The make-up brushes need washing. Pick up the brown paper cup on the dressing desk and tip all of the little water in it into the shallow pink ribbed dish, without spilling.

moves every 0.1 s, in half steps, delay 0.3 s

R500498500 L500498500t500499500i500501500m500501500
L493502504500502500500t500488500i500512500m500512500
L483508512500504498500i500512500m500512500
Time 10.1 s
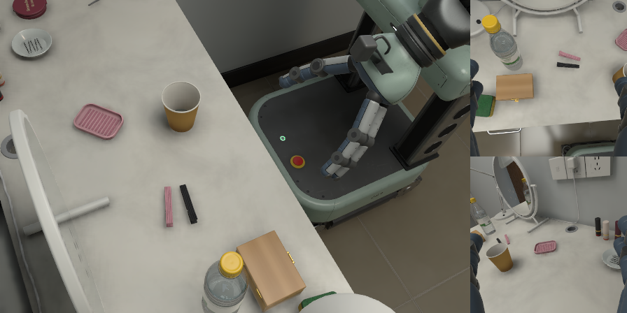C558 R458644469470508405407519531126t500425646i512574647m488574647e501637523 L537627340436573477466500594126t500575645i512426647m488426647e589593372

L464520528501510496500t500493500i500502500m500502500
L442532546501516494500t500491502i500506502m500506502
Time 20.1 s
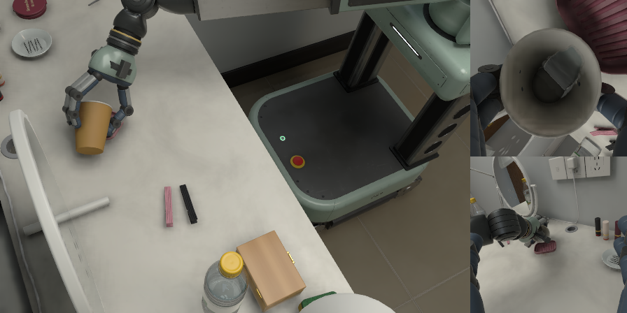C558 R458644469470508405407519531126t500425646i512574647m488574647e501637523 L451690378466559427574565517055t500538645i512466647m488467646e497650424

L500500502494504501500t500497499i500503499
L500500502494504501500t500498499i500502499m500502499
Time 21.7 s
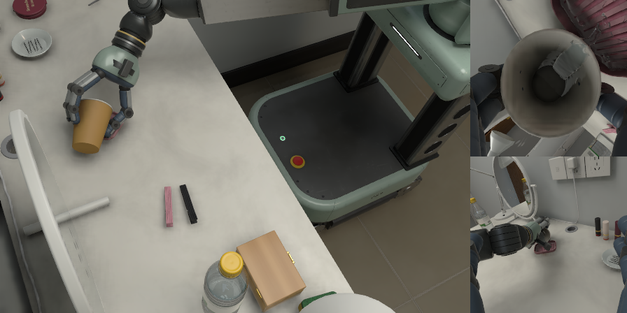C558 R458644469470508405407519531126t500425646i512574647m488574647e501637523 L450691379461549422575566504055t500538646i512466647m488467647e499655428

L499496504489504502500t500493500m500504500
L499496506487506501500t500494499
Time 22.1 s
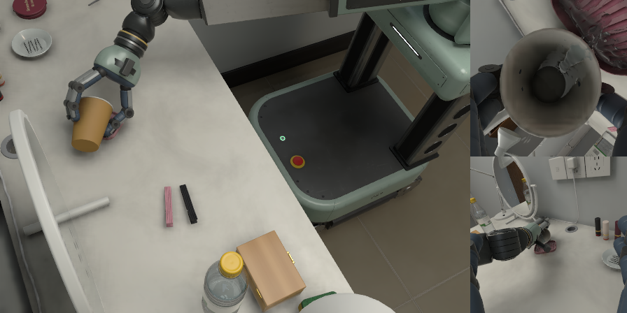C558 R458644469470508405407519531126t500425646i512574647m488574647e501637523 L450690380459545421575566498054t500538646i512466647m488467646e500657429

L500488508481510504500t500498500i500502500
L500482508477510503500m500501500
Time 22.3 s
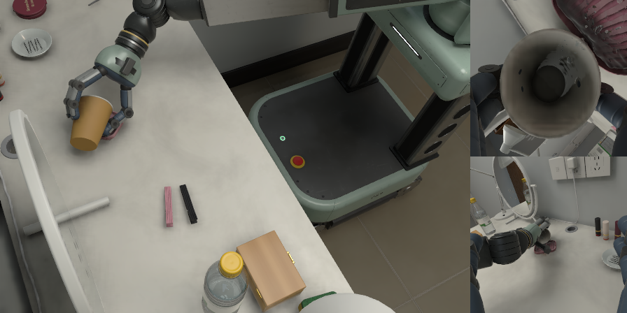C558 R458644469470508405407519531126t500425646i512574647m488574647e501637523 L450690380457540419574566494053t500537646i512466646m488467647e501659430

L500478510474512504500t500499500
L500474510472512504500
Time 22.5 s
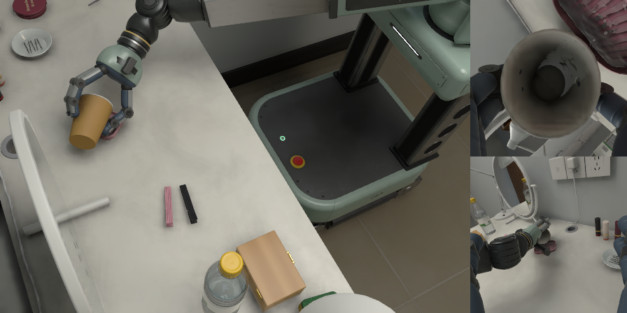C558 R458644469470508405407519531126t500425646i512574647m488574647e501637523 L450689381454536418574567488054t500538646i512466647m488467647e502661431

L502474511474512504500i500501500
L500476508479510503500
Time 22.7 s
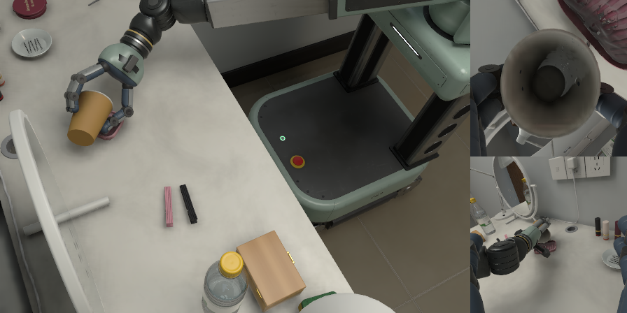C558 R458644469470508405407519531126t500425646i512574647m488574647e501637523 L450688382452531418573566483054t500538646i512466647m488467647e503662432

L501484506487506503500m500501500
hold
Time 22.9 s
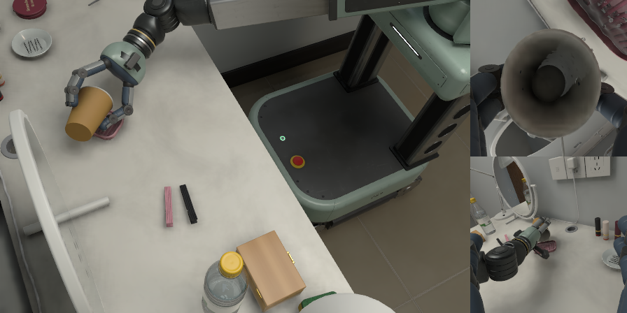C558 R458644469470508405407519531126t500425646i512574647m488574647e501637523 L450685383448522417571565473054t500538646i512466647m488467647e506664433

hold
hold
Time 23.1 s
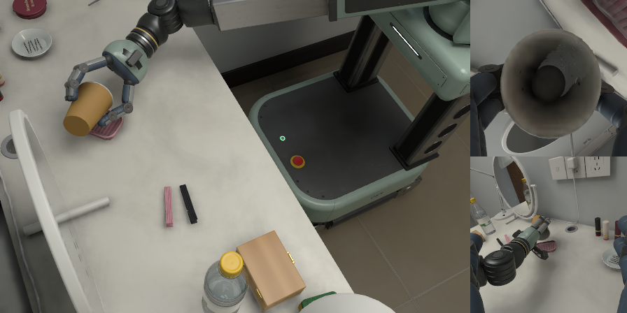C558 R458644469470508405407519531126t500425646i512574647m488574647e501637523 L450683384446518418570564468055t500538646i512466647m488467647e507665434

hold
hold
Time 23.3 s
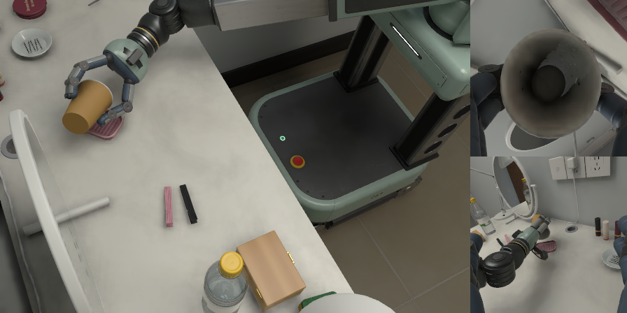C558 R458644469470508405407519531126t500425646i512574647m488574647e501637523 L450683384446517418569564467055t500538646i512466647m488467647e507665434

hold
hold
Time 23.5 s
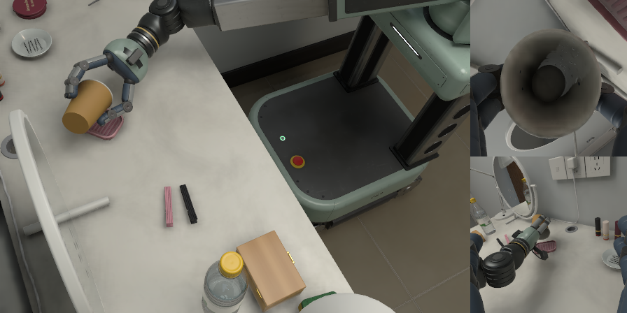C558 R458644469470508405407519531126t500425646i512574647m488574647e501637523 L450683384446517418569564467055t500538646i512466647m488467647e507665434

hold
L500494498506498501500
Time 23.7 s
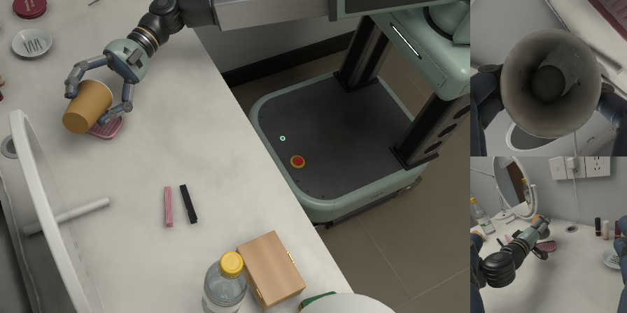C558 R458644469470508405407519531126t500425646i512574647m488574647e501637523 L450683384446517418569564467055t500538646i512466647m488467647e507665434

L502490499512496503500
L504482499523492506500
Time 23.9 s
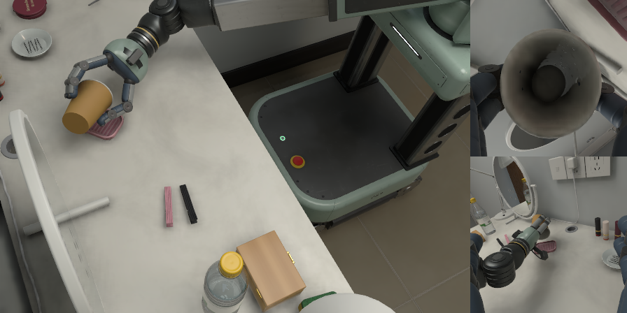C558 R458644469470508405407519531126t500425646i512574647m488574647e501637523 L450683384446517418569564467055t500538646i512466647m488467647e507665434

L506478499535490506500
L510474500543488508500
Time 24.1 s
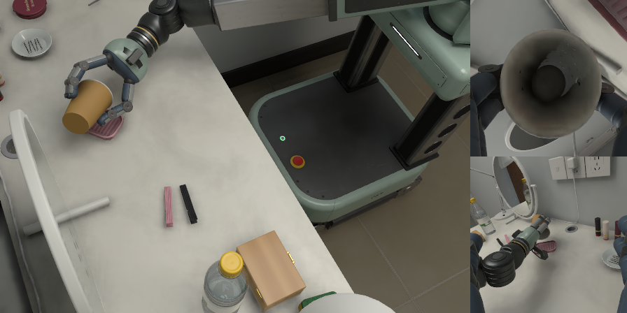C558 R458644469470508405407519531126t500425646i512574647m488574647e501637523 L450682384446518418569565469055t500538646i512466647m488467647e507665434

L514476501545486509500
L518478502545486509500
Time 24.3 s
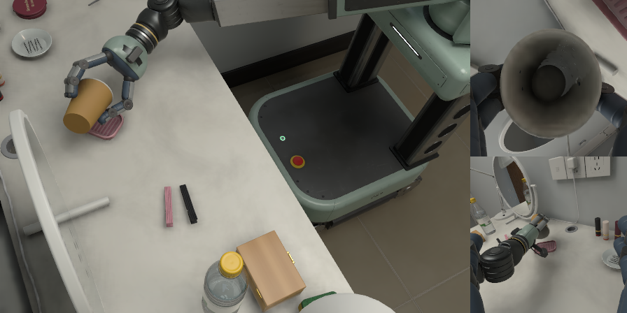C558 R458644469470508405407519531126t500425646i512574647m488574647e501637523 L450681384448523418569568475055t500538646i512466647m488467647e507662434

L520480503545486509500
L526482502547486509500
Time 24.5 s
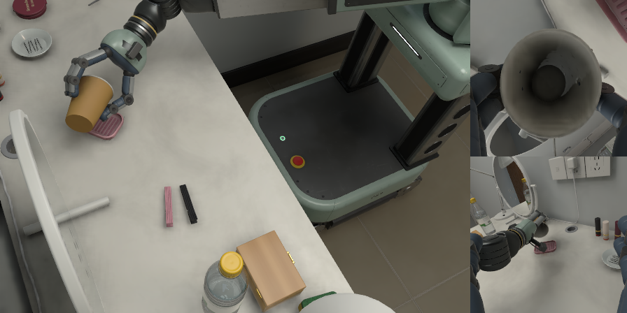C558 R458644469470508405407519531126t500425646i512574647m488574647e501637523 L452679384451534420567573490055t500538646i512466647m488467647e506653433

L528486503547486509500
L532488504547486509500
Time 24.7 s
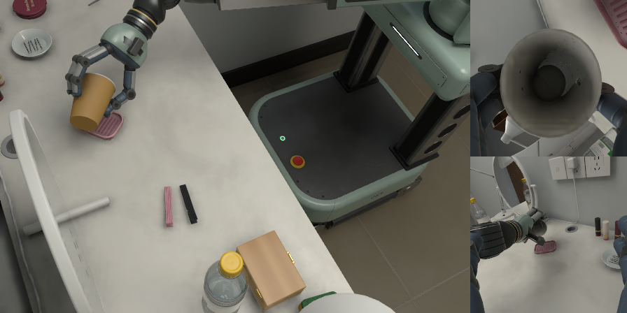C558 R458644469470508405407519531126t500425646i512574647m488574647e501637523 L453678384452541422566575499055t500538646i512466647m488467647e506650432

L534490504545486509500
L538492505545484509500
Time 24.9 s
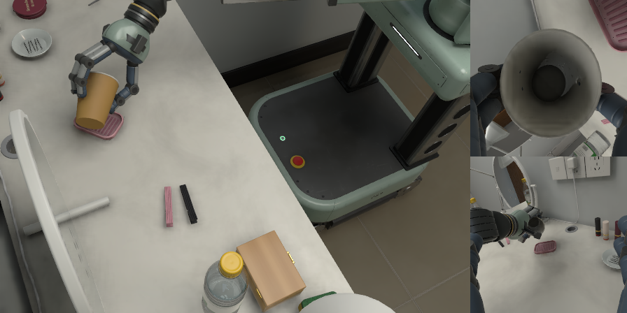C558 R458644469470508405407519531126t500425646i512574647m488574647e501637523 L455677384454550427564576512055t500538646i512466647m488467647e507644430

L540492505545484509500
L542496506547486509500t500497499
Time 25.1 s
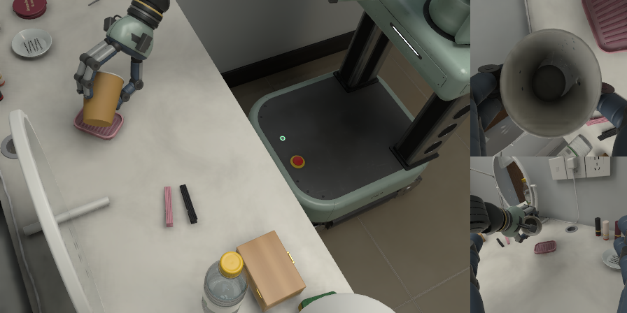C558 R458644469470508405407519531126t500425646i512574647m488574647e501637523 L458676385456559432561575525055t500538646i512466647m488467647e509639428

L544496504547486509500
L546500505547486509500i500502499
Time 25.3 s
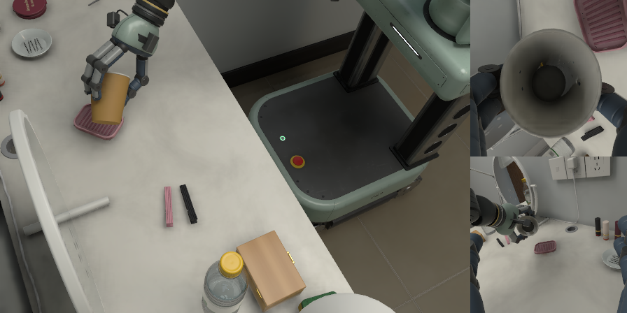C558 R458644469470508405407519531126t500425646i512574647m488574647e501637523 L462676386457568440557572541055t500538646i512466647m488467647e513633424

L546500505545486509500
L548504505545486509500i500503500
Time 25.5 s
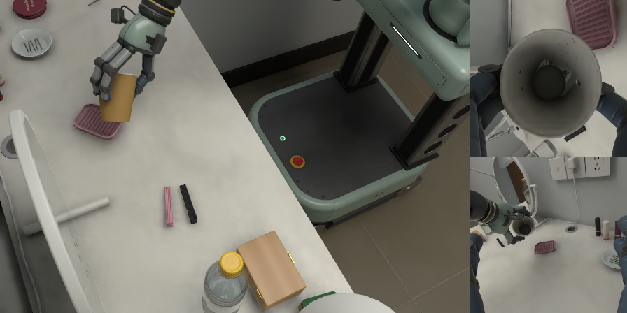C558 R458644469470508405407519531126t500425646i512574647m488574647e501637523 L464676386457573446554568550055t500538646i512466647m488467647e514632423

L548506505545486509500t500496500i500503500m500503499
L550508506547486509500i500504500
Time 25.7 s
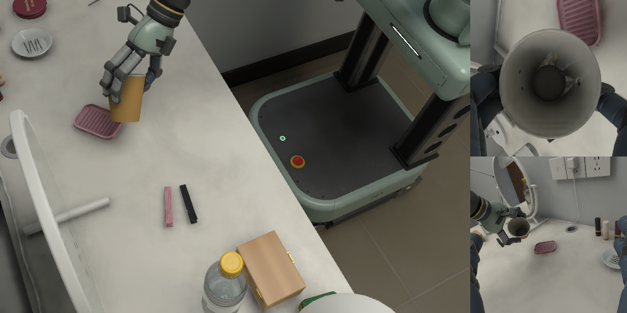C558 R458644469470508405407519531126t500425646i512574647m488574647e501637523 L468676387457578455549562561055t500538645i512466646m488466647e518629419

L550510506547486509500
L550512506547486509500i500503500
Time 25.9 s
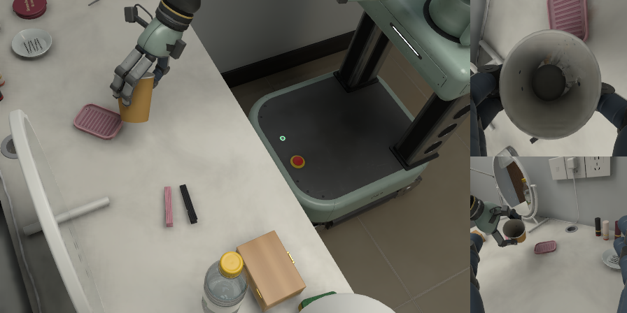C558 R458644469470508405407519531126t500425646i512574647m488574647e501637523 L473677388457583466544552573055t500538645i512466647m488467647e524626413

L548514505545484509500t500497500i500502500m500501500
L546518505545484509500t500498500
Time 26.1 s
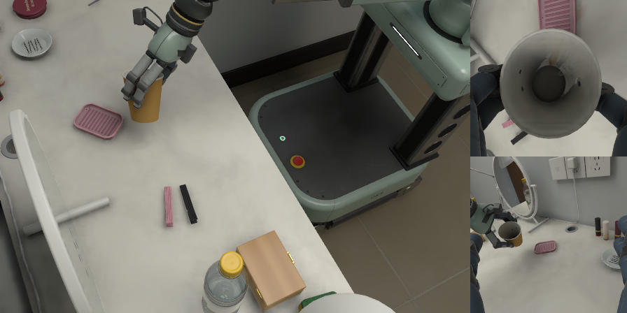C558 R458644469470508405407519531126t500425646i512574647m488574647e501637523 L478678389455586476540543581054t500538646i512466647m488467646e529626409

L546522505545486509500
L545530502547486509500
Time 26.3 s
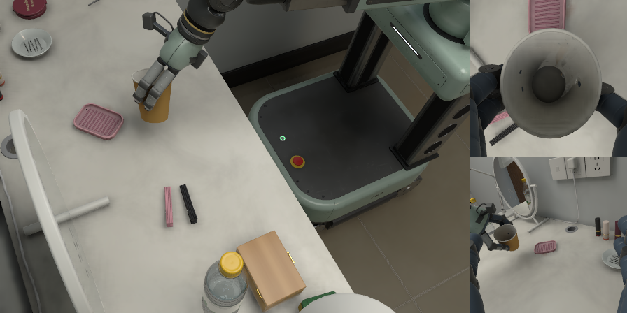C558 R458644469470508405407519531126t500425646i512574647m488574647e501637523 L481679390454587483536535586054t500538646i512466647m488467646e531626407

L543536502545486509500i500501500m500501500
L536546503534490506500t500498500
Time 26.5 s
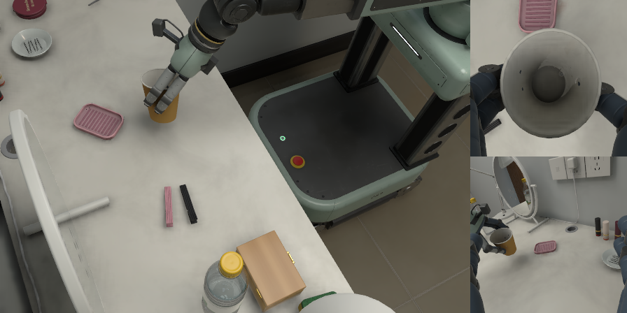C558 R458644469470508405407519531126t500425646i512574647m488574647e501637523 L484680390453588493531524592055t500538646i512466647m488467647e536627404

L528550503519494505500
L518542502
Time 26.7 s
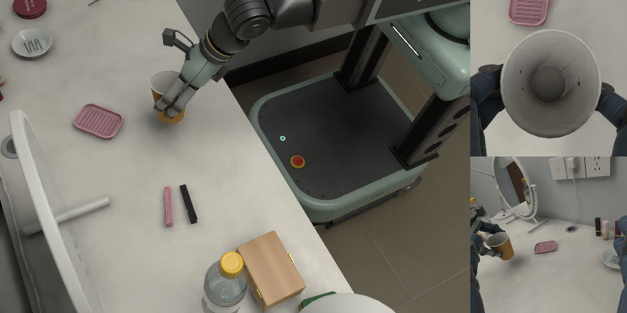C558 R458644469470508405407519531126t500425646i512574647m488574647e501637523 L489684391450586505525509596055t500538646i512466647m488467647e543631397

L508528500
L504514501
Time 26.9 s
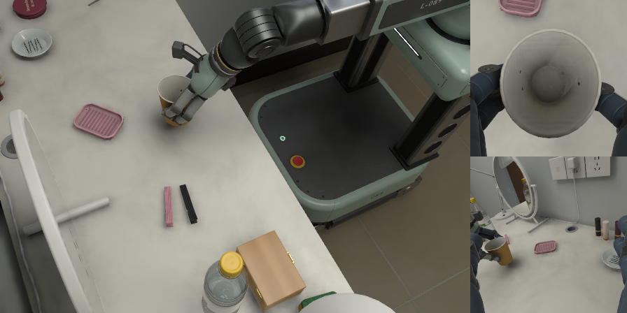C558 R458644469470508405407519531126t500425646i512574647m488574647e501637523 L491687391448585510524503597055t500538646i512466647m488467647e545633396

Li500502500
hold
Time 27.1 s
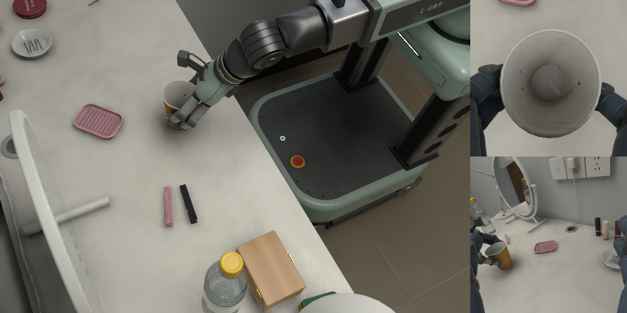C558 R458644469470508405407519531126t500425646i512574647m488574647e501637523 L493691391448584511523501597055t500538646i512466647m488467647e547637395

hold
hold
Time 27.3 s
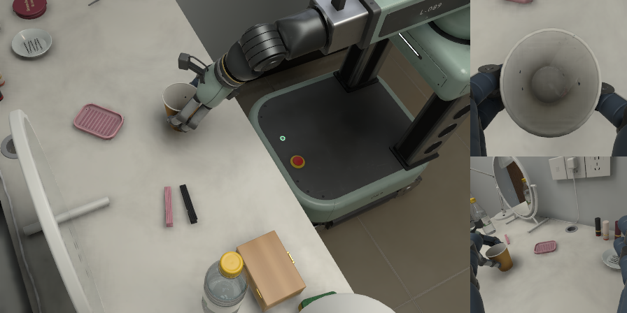C558 R458644469470508405407519531126t500425646i512574647m488574647e501637523 L493692392448584511523501597055t500538646i512466647m488467647e547638395

hold
L498500500t500499500i500501500m500501500
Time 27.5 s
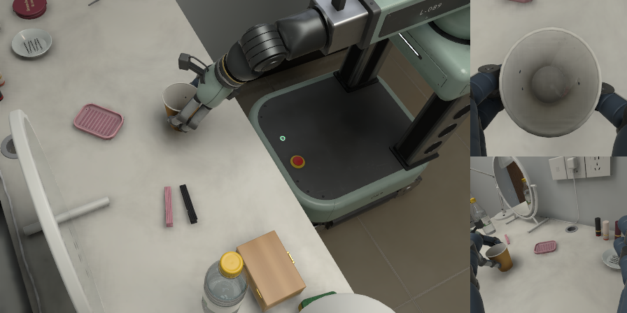C558 R458644469470508405407519531126t500425646i512574647m488574647e501637523 L493692392448584511523501597055t500538646i512466647m488467647e547638395

Lt500499500i500501500m500501500
Lt500502500i500498500m500498500
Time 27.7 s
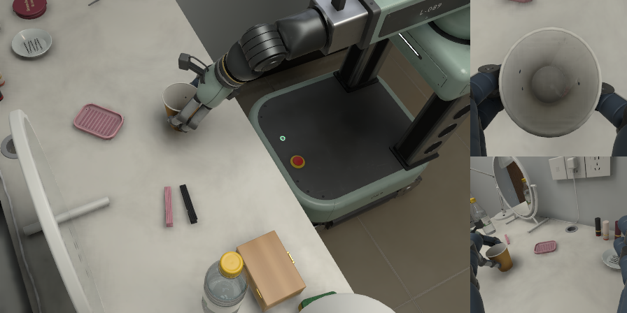C558 R458644469470508405407519531126t500425646i512574647m488574647e501637523 L493692392448584511523501597055t500538646i512466647m488467647e547638395

L502498500t500505500i500495500m500495500
L509490498t500511500i500487500m500487500
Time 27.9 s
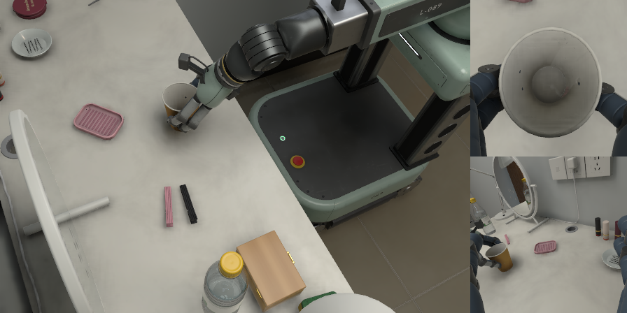C558 R458644469470508405407519531126t500425646i512574647m488574647e501637523 L493692392448584511523501597055t500538646i512465647m488467647e547638395

L517480496t500521500i500478500m500477500
L531460491i500479500m500478500
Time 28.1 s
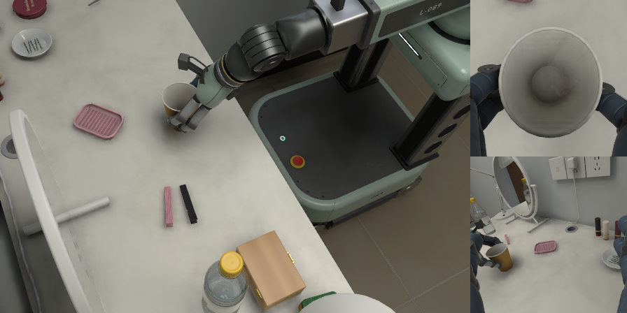C558 R458644469470508405407519531126t500425646i512574647m488574647e501637523 L493692392448584511523501597057t500539646i512465647m488466647e547638395

L542438489
L544412488t500504499i500494499
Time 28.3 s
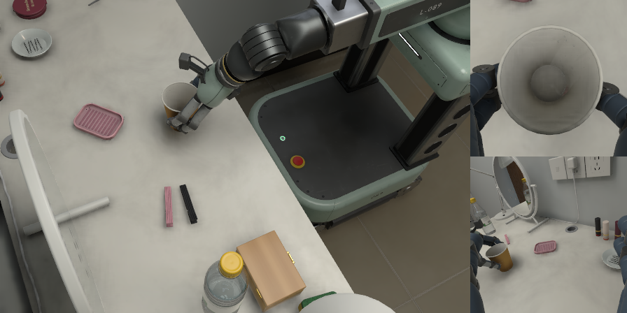C558 R458644469470508405407519531126t500425646i512574647m488574647e501637523 L493692391448584511523501597071t500546646i512457647m488458647e548638395

L542394489
L530384493
